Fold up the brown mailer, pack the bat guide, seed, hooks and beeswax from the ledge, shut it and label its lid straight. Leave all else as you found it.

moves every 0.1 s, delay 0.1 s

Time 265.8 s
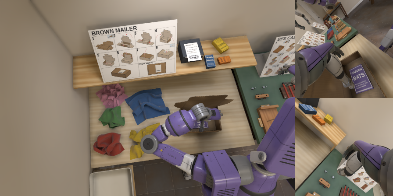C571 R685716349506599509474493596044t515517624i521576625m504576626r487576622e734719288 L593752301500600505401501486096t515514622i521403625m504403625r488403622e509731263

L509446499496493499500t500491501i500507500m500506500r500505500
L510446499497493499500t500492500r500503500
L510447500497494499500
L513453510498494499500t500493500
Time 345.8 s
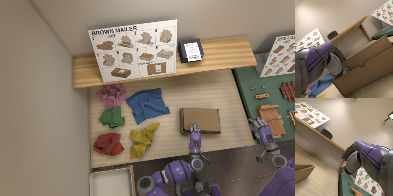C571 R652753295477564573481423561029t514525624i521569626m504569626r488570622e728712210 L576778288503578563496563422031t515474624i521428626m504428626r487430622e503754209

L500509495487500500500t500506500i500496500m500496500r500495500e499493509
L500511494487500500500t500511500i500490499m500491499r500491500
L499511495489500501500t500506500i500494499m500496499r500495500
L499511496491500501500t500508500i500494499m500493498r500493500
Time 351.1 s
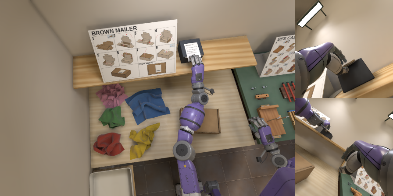C571 R652753295477564573481423561029t514525624i521569626m504569626r488570622e728712210 L568714376485531594505595470017t515469624i521437625m504437625r488438622e548723254

Lt500494498i500504499m500502499r500505500
L500500500t500502501i500500501m500501501r500503500
Lt500498501i500503501m500504501r500506500
Li500503501m500504501r500506500
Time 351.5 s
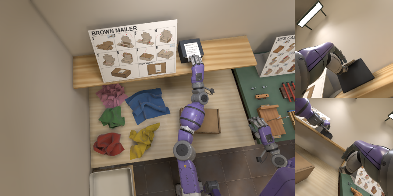C571 R652753295477564573481423561029t514525624i521569626m504569626r488570622e728712210 L568714376485531594505595470012t515466624i521439625m504439625r488441622e548723254

Lt500496501i500506500m500505500
Lt500495500i500507500m500506500r500505500
Lt500494500i500507500m500506500
Lt500494499m500505499
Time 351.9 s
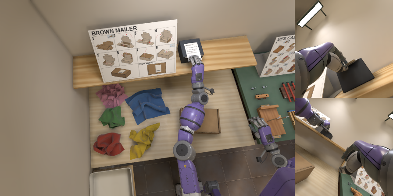C571 R652753295477564573481423561029t514525624i521569626m504569626r488570622e728712210 L568714376485531594505595470004t515463625i521445626m504444626r488447622e548723254

L500499498t500491497i499506497m500502498r500504499
L502495489t501484493i499509495m500503497r500504499
L504491478t502478490i499513494m500505497r501504498
L504488471t502479491i499512495r501506497e468511491
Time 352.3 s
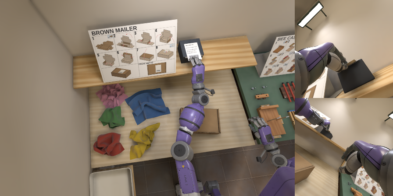C571 R652753295477564573481423561029t514525624i521569626m504569626r488570622e728712210 L569713373485531594505595469000t515459624i521448625m504447625r487449622e546724253

L504488469t502481492r501503498e471508491
L504491470m501506497e475507491
L504493471e480507492
L504494471r500499500e482506492
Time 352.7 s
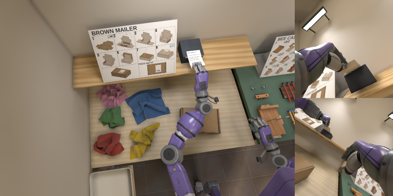C571 R652753295477564573481423561029t514525624i521569626m504569626r488570622e728712210 L571708360485531594505595470000t515458623i520448625m504447625r488453620e534728249

L504494471
L504494471
L505495471
L505495470e488504493
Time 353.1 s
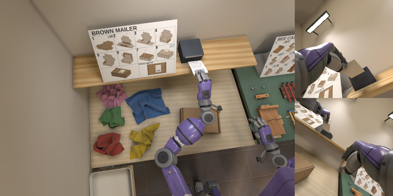C571 R652753295477564573481423561029t514525624i521569626m504569626r488570622e728712210 L573706348485531594505595470000t515458623i520448625m504447625r488453620e527731246

L504495472e489502494
L502497483e494501497
hold
hold
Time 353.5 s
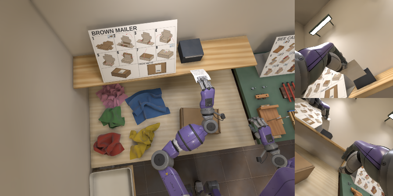C571 R652753295477564573481423561029t514525624i521569626m504569626r488570622e728712210 L574704339485531594505595470000t515458623i520448625m504447625r488453620e522732243

hold
hold
hold
hold
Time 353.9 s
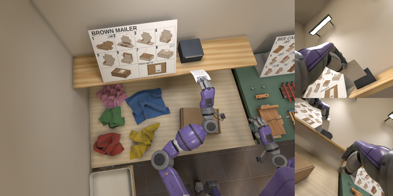C571 R652753295477564573481423561029t514525624i521569626m504569626r488570622e728712210 L574704339485531594505595470000t515458623i520448625m504447625r488453620e522732243

L501499500
hold
hold
hold
R494503506494496496500t501506500i500494500m500494500r500494500 L506518487499502500500
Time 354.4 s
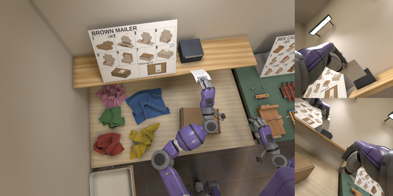C571 R652753295477564573481423561029t514525624i521569626m504569626r488570622e728712210 L574704339485531594505595470000t515458623i520448625m504447625r488453620e523732243

R489506511488492492500 L512536474498503500500e493520487
R486507512487490491500i500494500m500494500r500494500 L515545469497504500500e493524484
R486506511487490491500t500504500i500494500m500494500r500494500 L514543469497504499500e495523484
R486506512487490491500t500504500i500494500m500494500r500494500 L515544469496504499500e496524483
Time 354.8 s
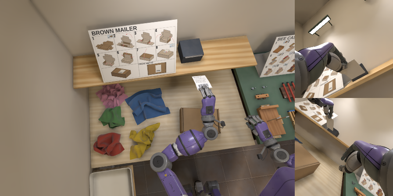C571 R648756298477575562469434568018t515530624i521563626m504564626r488564622e727712213 L579716330489533594503594467000t515458623i520448625m504447625r488453620e521739239

R485507512487491491500t500504500i500494500m500494500r500494500 L515543470497504500500e497522483
R485508512487491491500t500505500i500494500m500494500r500494500 L515544470497504500500e498522483
R485507513487490491500t500505500i500494500m500494500r500494500 L515544470497505500500e499522482
R485507512487490491500t500505500i500494499m500494499r500494499 L515543470496504500500e500520482
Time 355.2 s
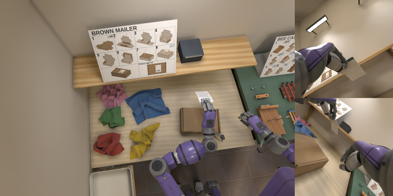C571 R643759302480587546453450573008t515534624i521557626m504557626r488558622e724712222 L585732318494537593502593463000t515458623i520448625m504447625r488453620e519749232

R485507512486490491500t500505500 L515543470496504500500e501519482
R484508513486490491500t500505500r500498500 L515544469497504500500e502519481
R484509513486490491500t500503499i500498500m500499500 L514541471497504500500e502518482
R484509513487490491500t501509497i499494498m501497499e474486534 L509526482498503500500t502483493i500513494r500499500
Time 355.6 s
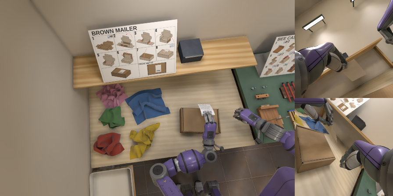C571 R637762307487596526437472572000t515539625i521551625m504551625r487551621e717709235 L591751305500542591500591458000t515458623i520448625m504447625r488453620e520757224

R484509513487490491500t501516493i499489496m501495498
R484508513487490491500t502517493 L500501500
R484508512488491491500t501507497i500495498m500499499
R490504507492495495500t500501499i500497499m500501500
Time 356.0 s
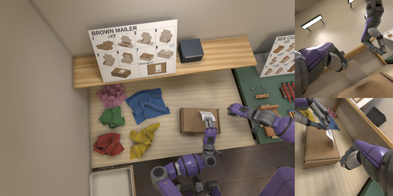C571 R630766312498600506424495565000t515543624i521551626m504549625r487551622e704704249 L595760299503543590498590457000t515458624i522448625m504447625r488452620e521760221

R496501502497498498500i499498499
hold
Rm500499500
L499501501
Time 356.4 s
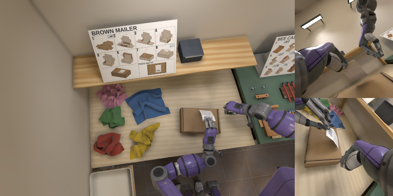C571 R627768314505600496420506560000t515541623i521551626m504550625r487551622e699704253 L595760299503544590498590456000t515458624i522448625m504447625r488452620e520760221

Ri500497499 L499507501500497498500
R498501500500501500500 L499512501500494496500
R488505500500503500500 L500512499500495497500
R477509500499506500500 L499510497
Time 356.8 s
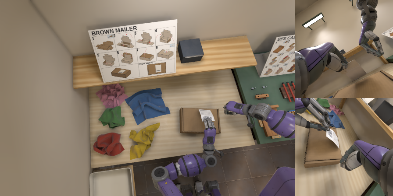C571 R627768314505600497421506560000t515541623i521551625m504549625r487551622e699704254 L594762299500544590503590456000t515458624i522448625m504447625r488452620e523762220

R470511501499508499500 L499510494
R470511501500509499500e476498515 L499512492
R470512501500508499500 L500516492
R470511501500508500500 L500519492e501504495
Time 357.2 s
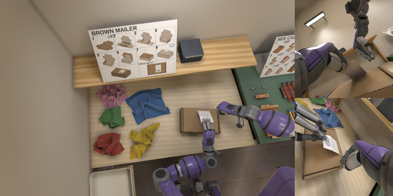C571 R616772314505600495427507568000t515541623i521551625m504549625r487551622e691704259 L594767297499544590504590457000t515458624i522448625m504447625r488452620e524764218

R470511500499508500500 L500518492
R470509500500508499500 L499513494
R469509499500508499500 L500510495
R472509499500508499500 L500508497
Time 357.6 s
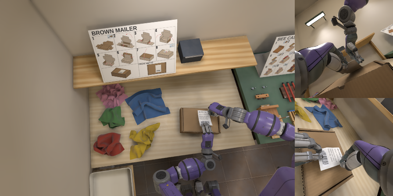C571 R603776314505600493436509576000t515541623i521551625m504549625r487551622e680706264 L594774294499543590504590457000t515458624i522448625m504447625r488452620e524766215

R483506499 L500505499
Rt501504500
hold
hold
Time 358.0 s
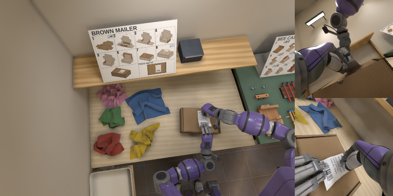C571 R595779313506600493442509581000t515541624i521551625m504549625r487551622e672708266 L594776293499544590504590457000t515458624i522448625m504447625r488452620e524767214

hold
hold
R500506500
R500511500e497503501 Lt501487495i498509497m500505498r500499500
R500509500 Lt500495498i499503499m500502499r500499500
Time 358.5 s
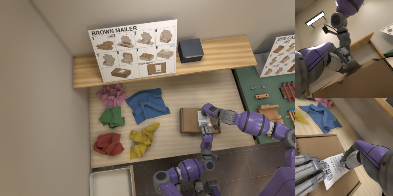C571 R595780313506600493442509581000t515541624i521551626m504549625r487551622e672708266 L594776293499544590504590456000t515458624i522448625m504447625r488452620e524766214

Rt501507497i499496498 Lt500501500i500499500m500499500
Rt502515494i499492497m500497498 Lt500501500r500499500
Rt503521491i499488495m500495497 Lt500502500i501498500m500498500r500498500
Lt500502500i501498500m500497500r500497500
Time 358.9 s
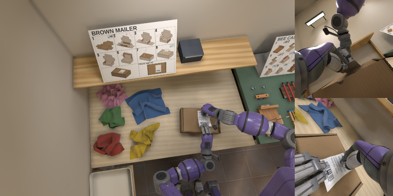C571 R595781314505600493442508581000t514541624i521550625m504549625r487551622e672708267 L594776293499544590504590456000t515459624i521447625m504446625r488451620e524767214

R501505499 Lt500506500i500493500m500494500r500492501
R500505499499500500500 Lt500512500i500490500m500491500r500491501
Lt500513500i499491500m500493500r499490501
Lt500511500r499492501
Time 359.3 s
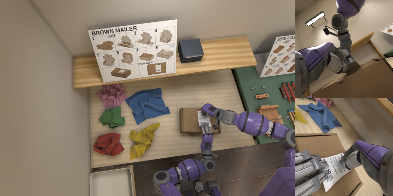C571 R595781314505600493442508581000t514544623i522548625m504549624r487551622e672708267 L594776293499544590504590457010t515465624i522441625m504440625r488443621e524767215

Rt503515493i498492496m501497498 Lt500507500
Rt502506498i499497499m500499500
Rt501500499i499501500m500501500 Lt500501500
R501505498 Lt500499500
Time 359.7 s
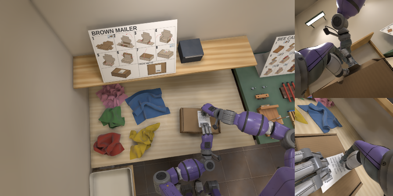C571 R595781314505600493442508581000t514543623i522548625m504549624r487551622e672708267 L594776293499544590504590457026t515476624i521436625m504436625r487436622e524767214

Ri500501500 Lt500498500
Lt500497501
L500500499t500496501
Rt500502499 L500500494
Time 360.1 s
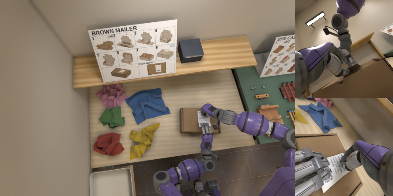C571 R595781314505600493442508581000t514541623i522549625m504550624r487551622e672708266 L594776293499544590504590457025t515475624i521436625m504436625r487435622e524767214

L499500486t501497500
L499497476t500497499e494501490
R501503499m500500501 L496494470t500501499i500498500m500497500r500497500e490500488
R501499498i500502501 L484490480498501500500t500508500i500492500m500492500r500492500e479493489
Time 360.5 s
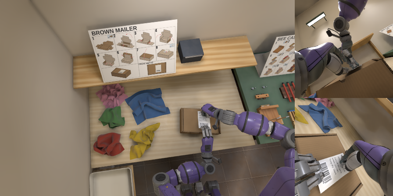C571 R595781314505600493442509581000t513540623i522548624m504549624r487551622e672708266 L594776289499544590504590456021t515472625i521436625m504436625r487435622e523767212

R500494495 L471488494496502500500t500510500i500491500m500490500r500490500e467484491
R499494482 L464485501496503501500i500493500m500493500r500493500e462476492
R498498472 L463486503496503501500e462473491
R499505477t500503500i500499500 L463488507496503501500e464471490
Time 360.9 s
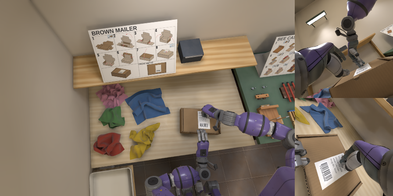C571 R595780310505600492442509581000t514541623i522551625m504549625r487551622e674707266 L583771282501548588503588452038t515480624i521427625m504426625r487426622e511761207

R500510490 L464490510496503501500e468470490
R500509498 L463491514497503501500e470469490
R501504499i500499499 L463492515496503501500e473468490
R501498497 L464493515496503501500e476469489
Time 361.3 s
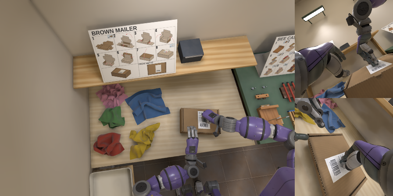C571 R594781304505600493442508581000t513541624i522549625m504549625r487551622e675708266 L568766286505552585499585448040t515481624i521426625m504426625r487425622e496749203

R501492493 L464492515496503501500
R499492482 L463492515496503501500
R498498471 L464492515496502501500
R499507477t501503499 L464493515496502501500
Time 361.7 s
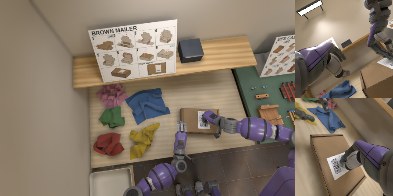C571 R595779302505600493442509581000t514541624i522551625m504550625r487551622e677706265 L555764291507557582496582443040t515481624i521426625m504426625r487425622e487736198

R500512490i499498499 L466493514496503500500
R500510498 L479496509
R500503499i499498500 L493499503
R500497499
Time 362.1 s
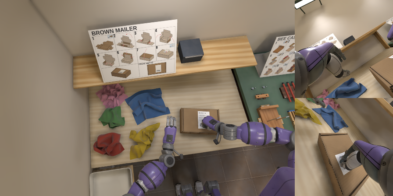C571 R594782294505600493442509581000t514541624i522550625m504549625r487551622e678709265 L540761297510561578493579439040t515481624i521426625m504426625r487425622e483728193

R502489499e501489500 L500500500
R511472497501503500500t500498500i500503500m500504500r500505500
R522460493502506501500t500489501i501512501m500511501r500511500
R534461496503508502500t500484501i500513500m500516502r500514500
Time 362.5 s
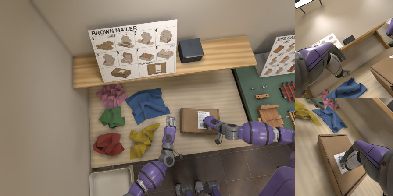C571 R596776294505600493443509582000t514541624i521551626m504550625r487552622e680705264 L539761297510562578493579439040t515481624i521426625m504426625r487425622e483728193

R543470501502508501500t501486500i500517500m500513499r500510499e539484478
R549477505502508501500t501492500i499510499m500510499r500509500e542488473
R550480507502507501500e541492470
R551482507502507501500e539495468
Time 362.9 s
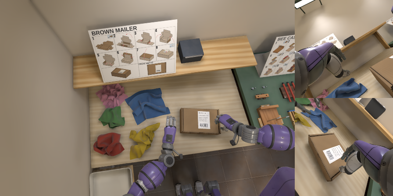C571 R611763293502600496452504587024t514526624i521566626m504565625r487565621e696698255 L539760297510561578493579439040t515481624i521426625m504426625r487425622e483728193

R548483507502507501500
R530490504501505500500
hold
R500500501
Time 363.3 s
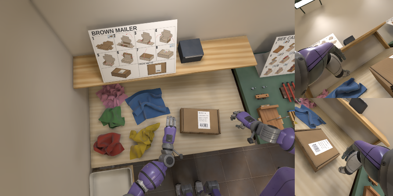C571 R632755296500600500461500592030t515524624i521569625m504569625r487569622e710697243 L540761297510561578493579439040t515481624i521426625m504426625r487425622e483728193

hold
hold
hold
hold
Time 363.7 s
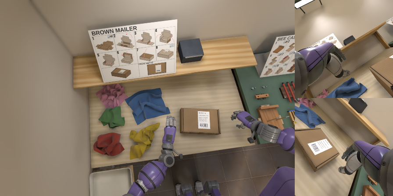C571 R632755297500600500461500592030t515524624i521569625m504569625r487569622e710697243 L539761297510561578493579439040t515481624i521426625m504426625r487425622e483728193

hold
hold
hold
hold
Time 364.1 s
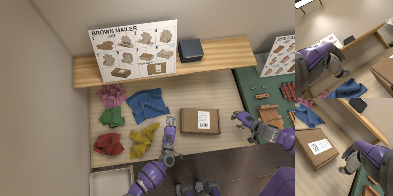C571 R632755297500600500461501592030t515524624i521569625m504569625r487569622e710697243 L539761297510561578493579439040t515481624i521426625m504426625r487425622e483728193

hold
hold
hold
hold
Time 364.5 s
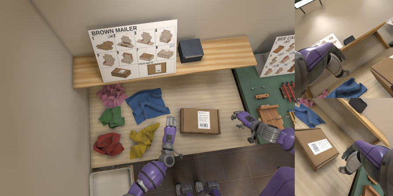C571 R632755297500600500461501592030t515524624i521569625m504569625r487569622e710697243 L539761297510561578493579439040t515481624i521426625m504426625r487425622e483728193

done
